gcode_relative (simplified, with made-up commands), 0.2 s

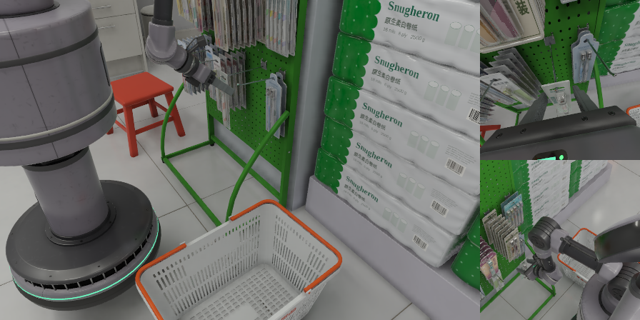R 536 47 543, 76 1 -65, 1 -100 0, 60. Camera -5 -866 1023, 44 67 -59, 83 -55 0

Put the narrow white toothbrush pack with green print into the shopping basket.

G91 G1 X-1.1 Y-0.2 Z18.1 A0.1 B7.9 C0.0 S60.4
